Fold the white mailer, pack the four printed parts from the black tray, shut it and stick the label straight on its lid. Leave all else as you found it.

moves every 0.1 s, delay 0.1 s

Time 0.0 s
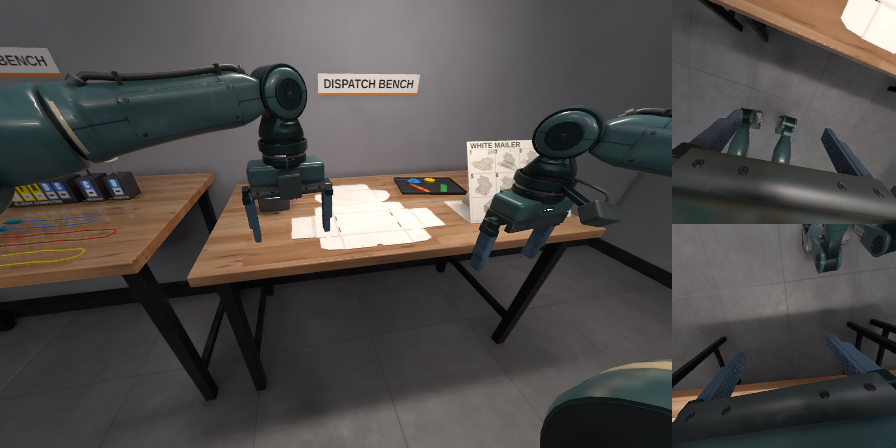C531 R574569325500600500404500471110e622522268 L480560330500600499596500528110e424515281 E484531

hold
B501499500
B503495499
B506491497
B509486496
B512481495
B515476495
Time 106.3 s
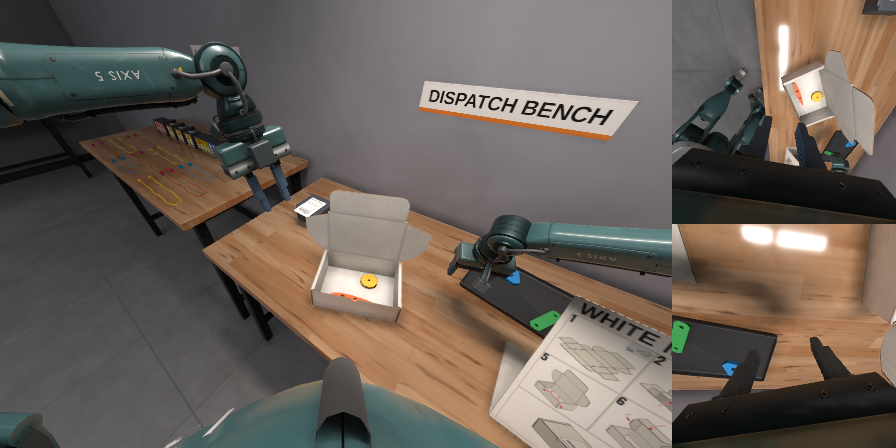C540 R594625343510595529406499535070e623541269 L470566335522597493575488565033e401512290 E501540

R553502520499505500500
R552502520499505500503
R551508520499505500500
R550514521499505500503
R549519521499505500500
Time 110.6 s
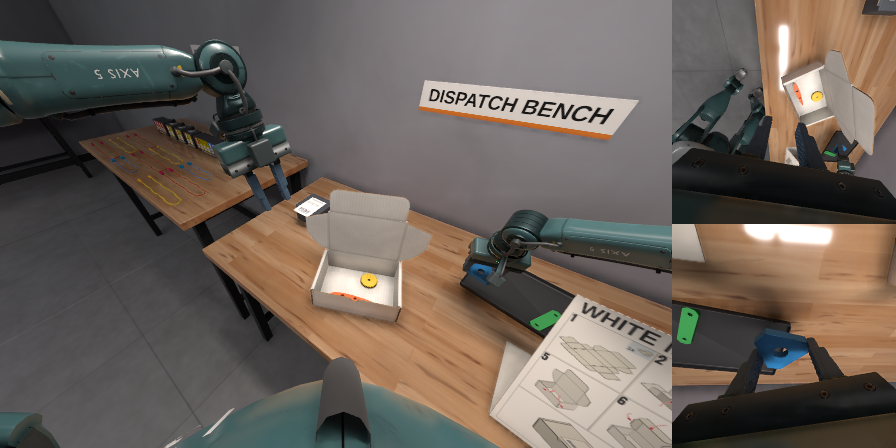C540 R590624342511595531406500533061e621539271 L470566335522597493575488565033e401512289 E501540

R446496485499494501500e487497518
R445494487500494501500
R445494489500495500500
R445494494500495500500
R445497503
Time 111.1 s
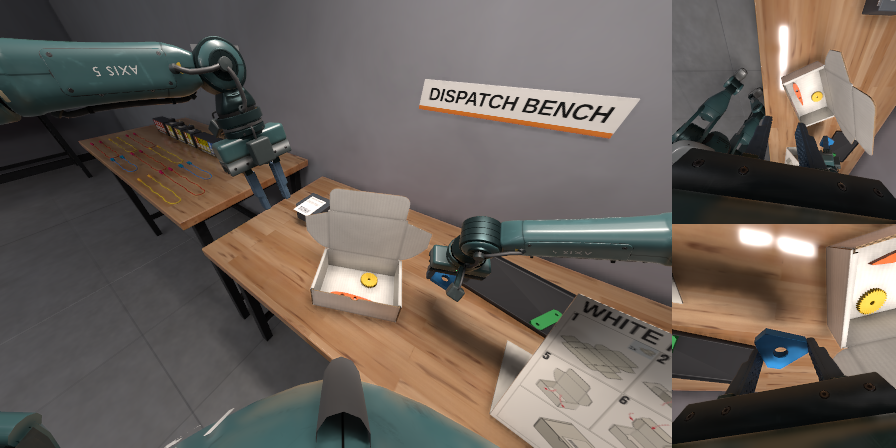C540 R558620335508595531403500523061e612536283 L470565335522597493575488565033e402512289 E501540

R446499511
R446499517500499500500e456500534
R447499519
R447500520
R447500520
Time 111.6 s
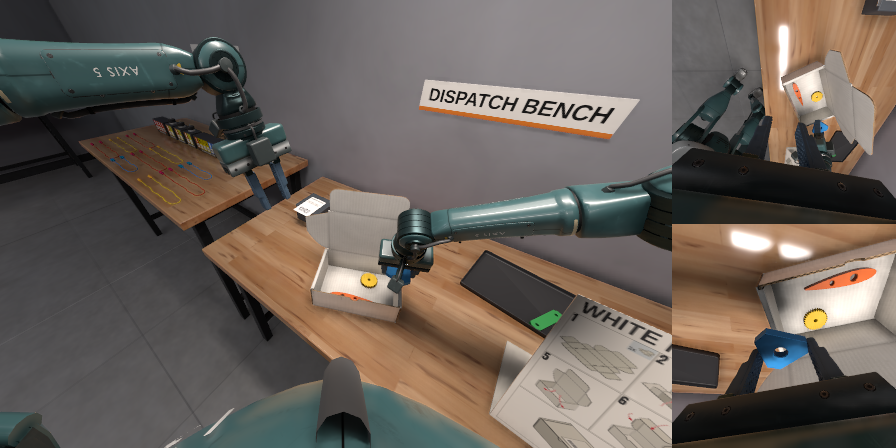C540 R530621342507595531402501522061e589538299 L470565335522597493575488565033e402512289 E501540

R447500520501500500500
R448502520
R456515517
R468531515
R483546511
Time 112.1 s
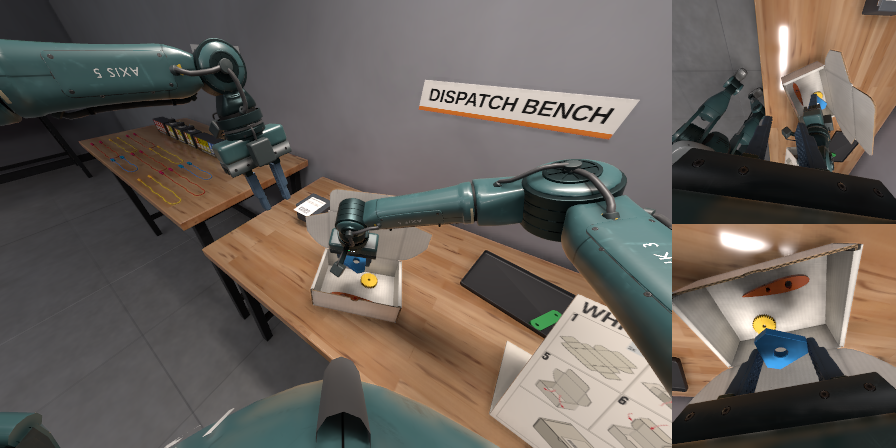C540 R506627351508595531402501522061e565546306 L470565335522597493575488565033e402512289 E501540

R495552508
R501548505
R502539503
R502525501
R501512500500500500510
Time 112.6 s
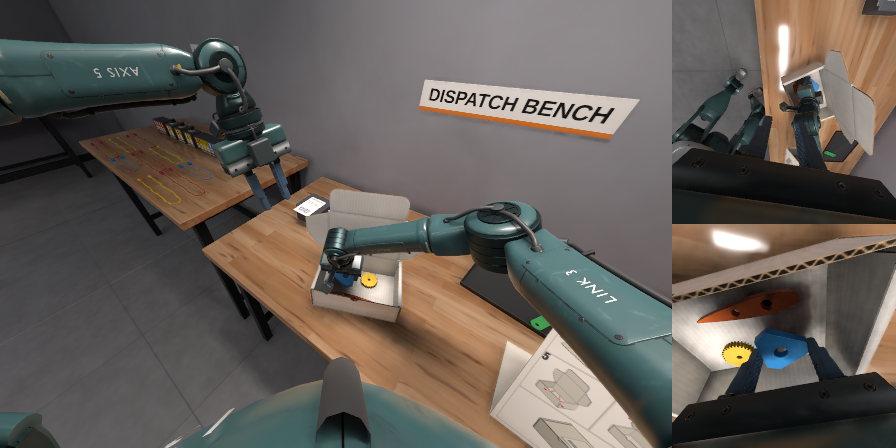C540 R504648354508595531402501522061e557560304 L470565335522597493575488565033e401512289 E501540

R501503500500500500509
hold
hold
hold
hold
R500478499
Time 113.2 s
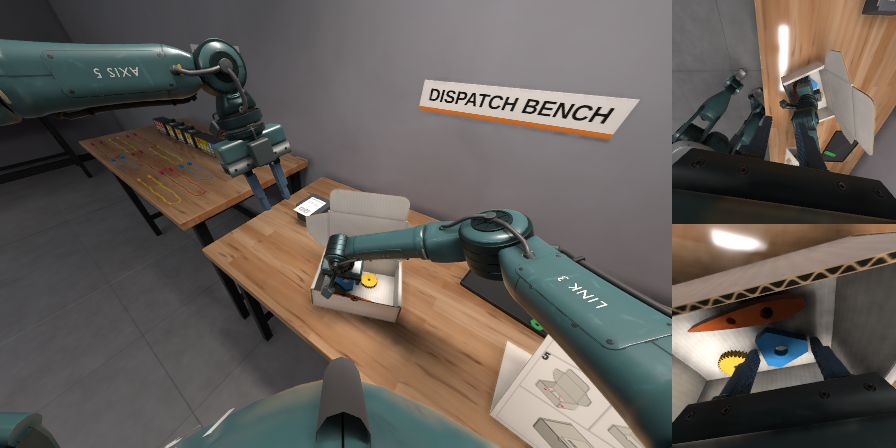C540 R504649354507595531402500522070e557561304 L470565335522597493575488565033e401512289 E501540

R500456497
R500444492
R504449486
R519461482
R536475481e541475494
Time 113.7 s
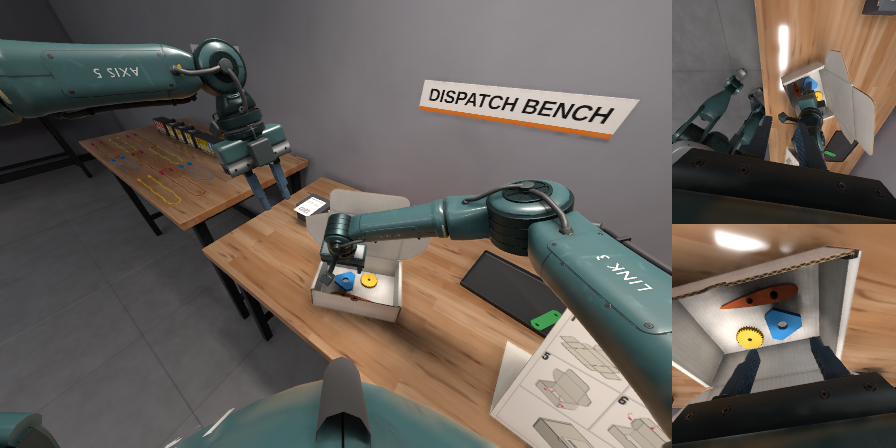C540 R507626349507595531402500522070e568545306 L470565335522597493575488565033e402512289 E501540

R547487482e546482489
R551495483e548486485
R553499483
R553498484
R553499484
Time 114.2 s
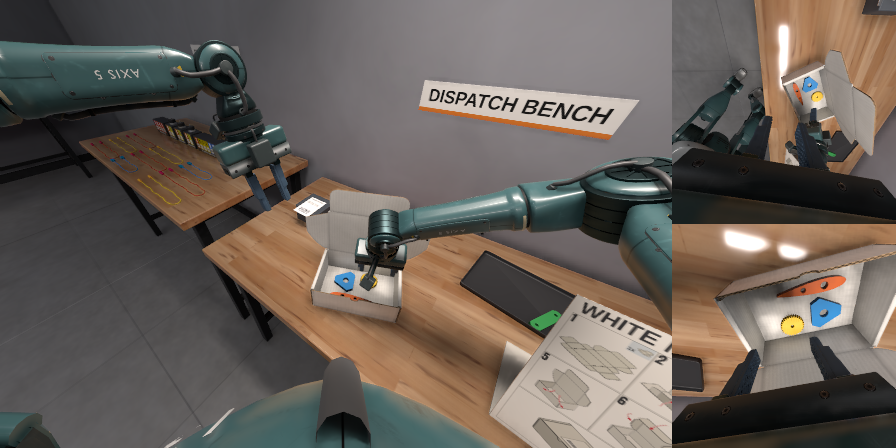C540 R531622341507595532402500522070e593538297 L470566335522597493575488565033e401512289 E501540

R552499484499501500500
R553499484499503501500
R553500486498505501496
R554502487497509501500
R554502490496513502497
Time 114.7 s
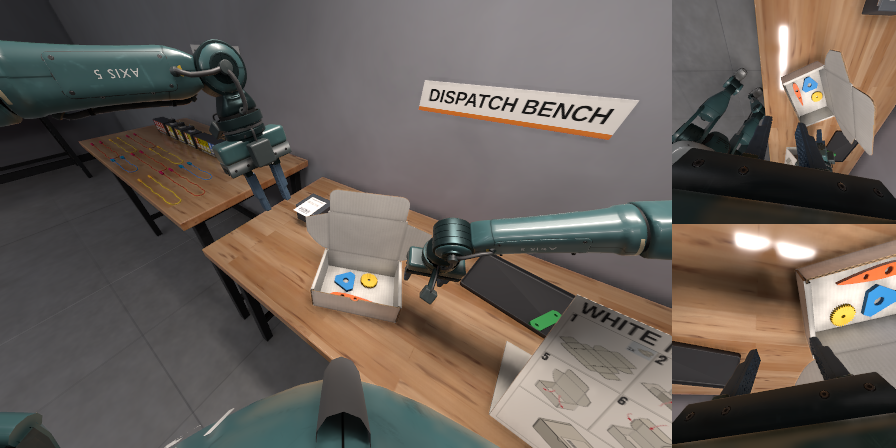C540 R562622332508595529404499529066e614538280 L470566335522597493575488565033e401512289 E501540

R554502491495517503500e524498468
R554503492494518503497
R554503492494519503500
R554503492495519503497
R554503492495519503500
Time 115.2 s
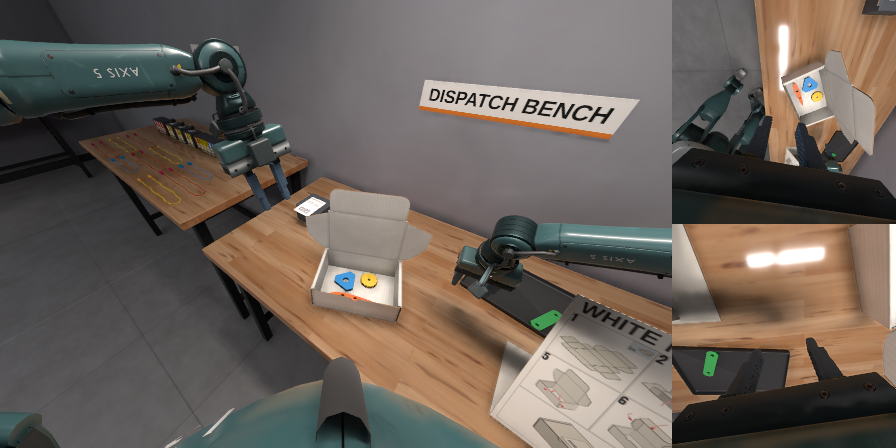C540 R590623328509598517418497558057e626538264 L470565335522597493575488565033e401512289 E501540

R554503492495518503497
R553504492495518503500
R553505492495518503496
R552510492495518504500
R551515493496518504500
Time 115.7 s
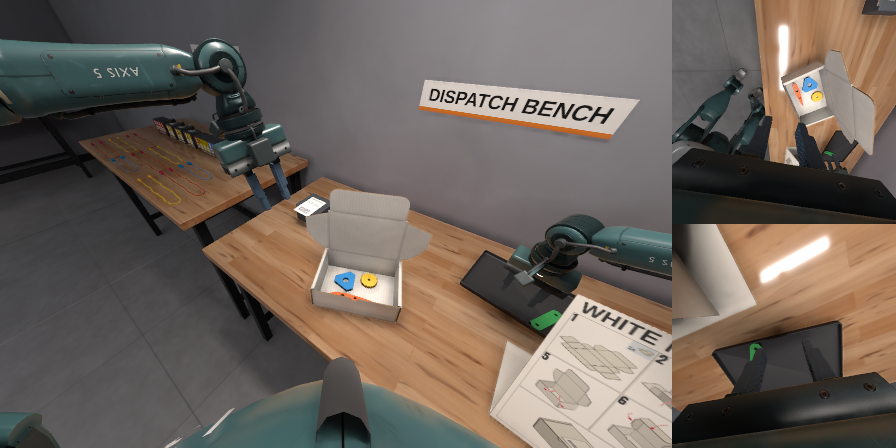C540 R618626324506600505442499581050e630541254 L470565335522597493575488565033e401512289 E501540

R549521493496517504500
R545524494497516504496
R537523496498513503500
R528517497499510502500
R515509499500505501500
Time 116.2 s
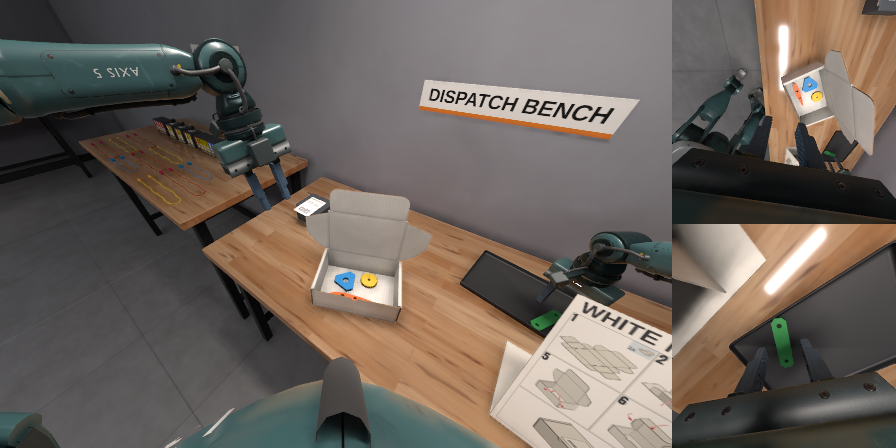C540 R639636322500600500463500593046e628546257 L470565335522597493575488565033e401512289 E501540

R505503499500502500500
R500500500
hold
hold
R501513501500499500500
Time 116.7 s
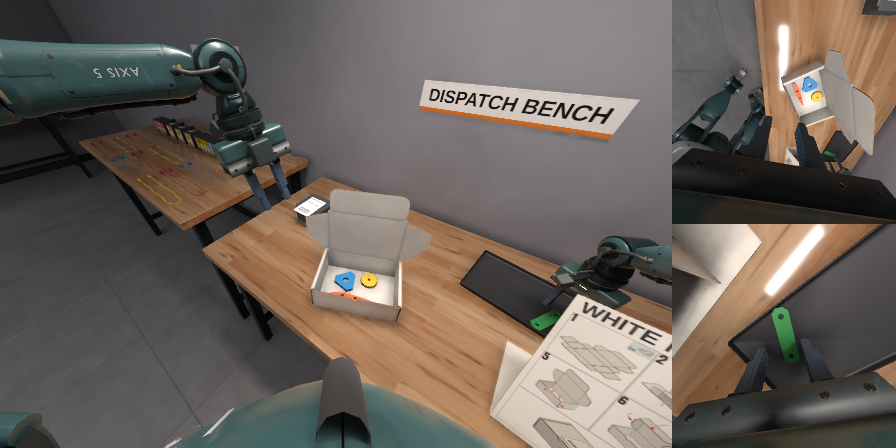C540 R641637322499600500466500594046e628546257 L470565335522597493575488565033e401512289 E501540

R501526502500498500500
R501531501
R500526501
R500516500
R500507500
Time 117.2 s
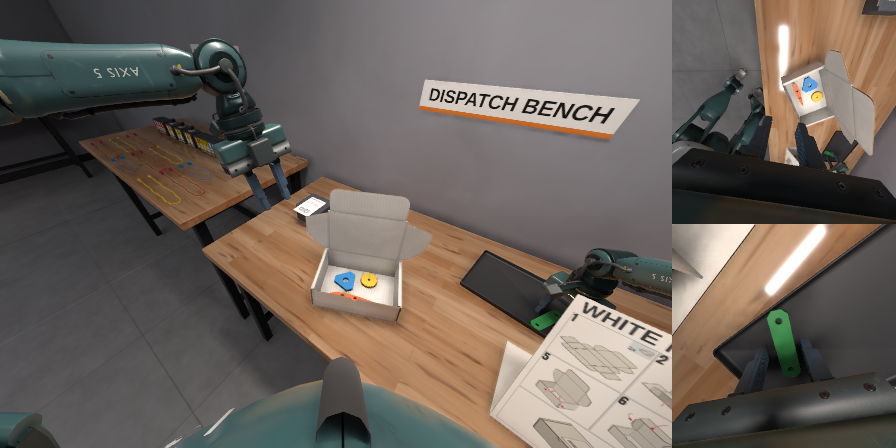C540 R642649322499600499465500594046e625552263 L470565335522597493575488565033e401512289 E501540

R500502500
hold
hold
R500500500500500500475
hold
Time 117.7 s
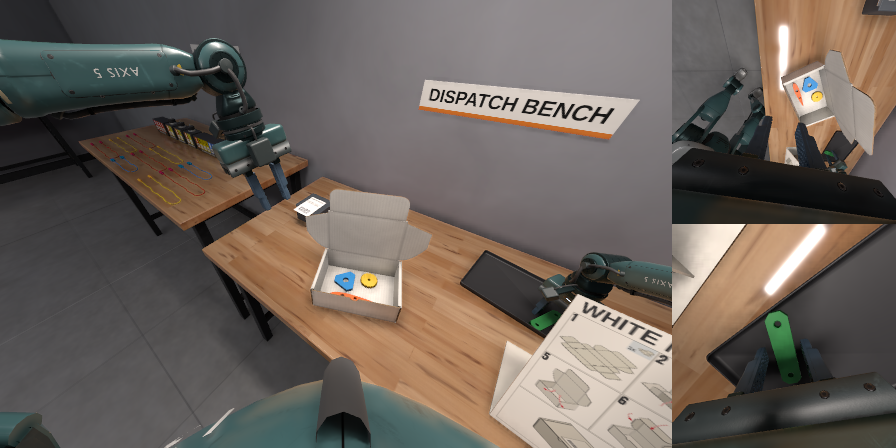C540 R642650322500600499465500594039e625552263 L470565335522597493575488565033e401512289 E501540

hold
hold
hold
hold
R500500500500500500494
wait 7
R500487500
R498473500500499500500
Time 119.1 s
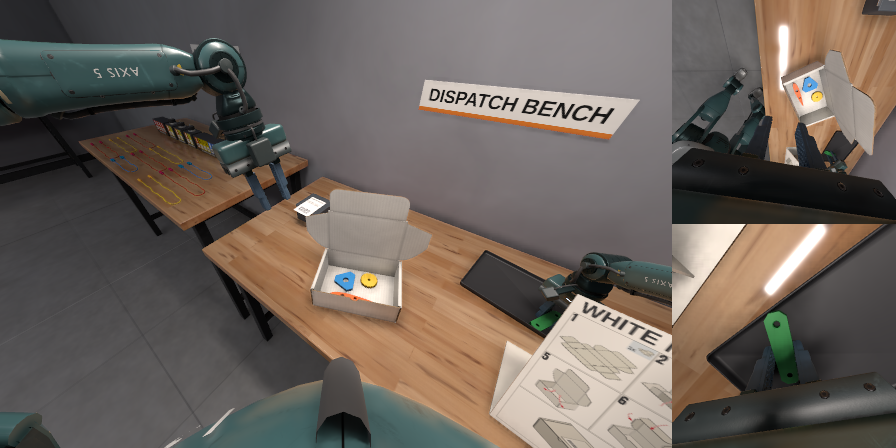C540 R641649322500600499465500594027e626552262 L470565335522597493575488565033e401512289 E501540

R488461502500496500500
R476457503500492500500
R466458505500488500500e506482488
R459464506500486501500e503486494
R452474507500484501500e500490502
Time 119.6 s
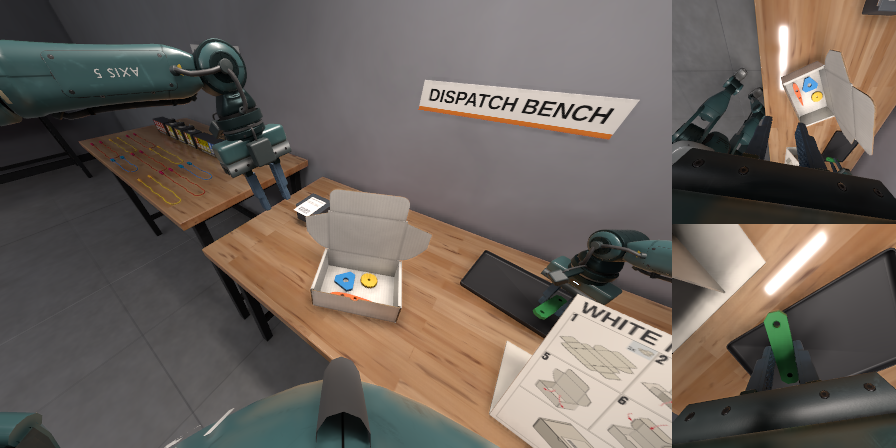C540 R631630324500600500453500588027e629543255 L470566335522597493575488565033e401512290 E501540

R448484507500483500500e496494509
R445492507500482500500e494496514
R444496507499481501500e492497519
R443498507499481501500e489497524
R443498508500481501500e487497526
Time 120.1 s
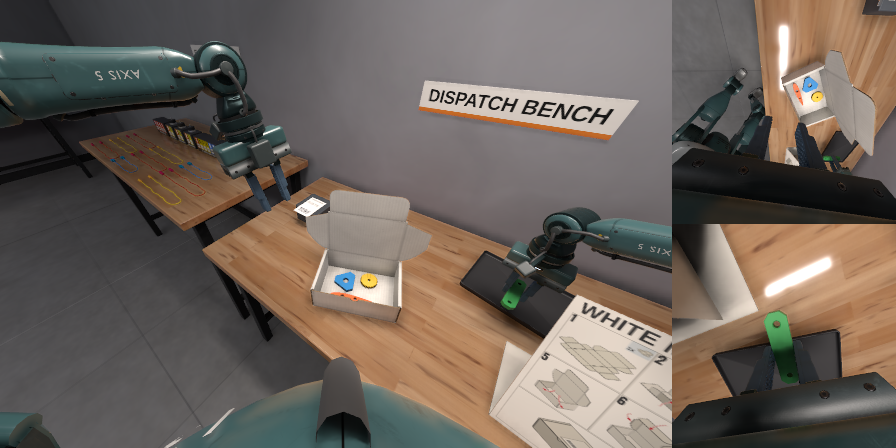C540 R603624327500600499427500568027e626541263 L470566335522597492575488565033e401512289 E501540

R443498507500481500500e485497527
R444498507500481500500e482497529
R444497508500481501500e478497532
R444498508500481501500e477498530
R444498509500483501500e472499532
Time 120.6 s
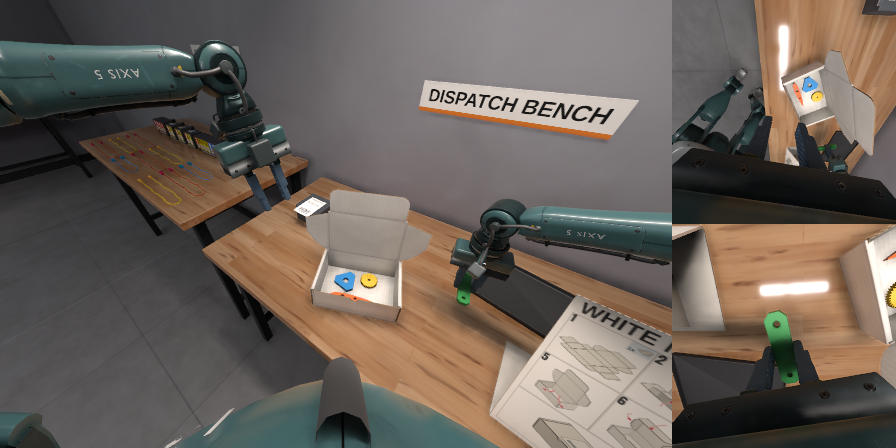C540 R570623331500600499407500536027e615540279 L470566335522597493575488565033e401512290 E501540

R444499510500486500500e470500531
R445498513501491500500e466500531
R445499514501495500500e461501531
R446500516
R448503517
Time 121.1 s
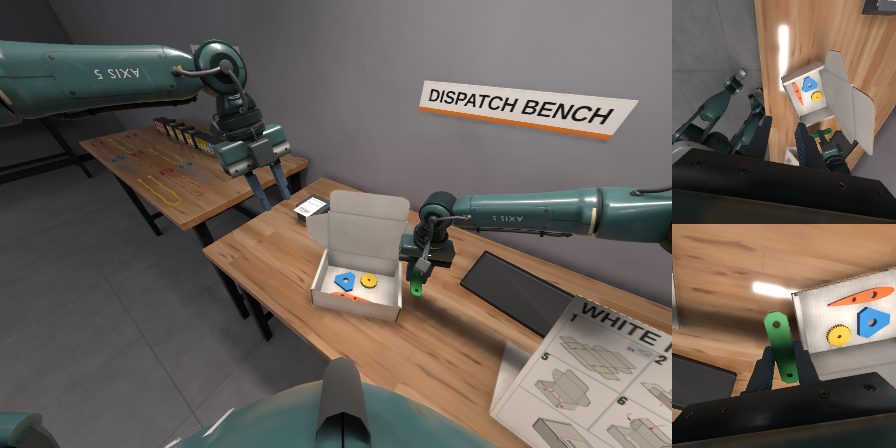C540 R543622337500600500402500522027e596540295 L470566335522597493575488565033e401512290 E501540

R459518513
R474534508
R493547503
R507552499
R511547497
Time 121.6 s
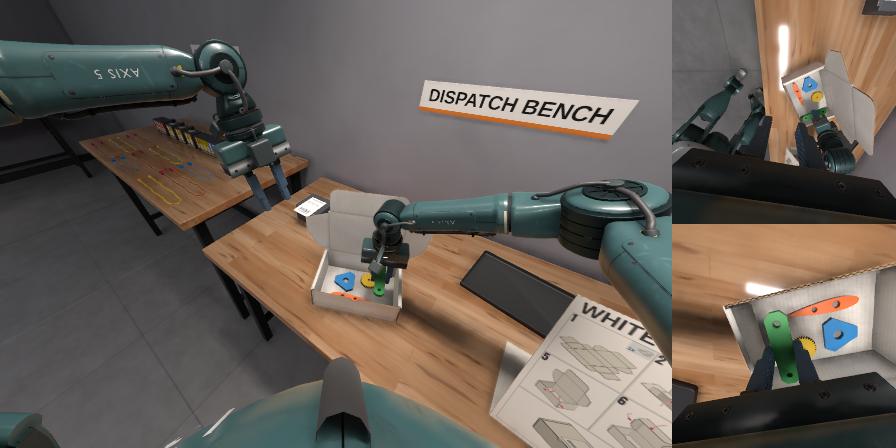C540 R529637341500600499402500522027e583551301 L470566335522597493575488565033e402512289 E501540

R509537497
R505522499
R502510500500500500510
R500502500500500500509
hold
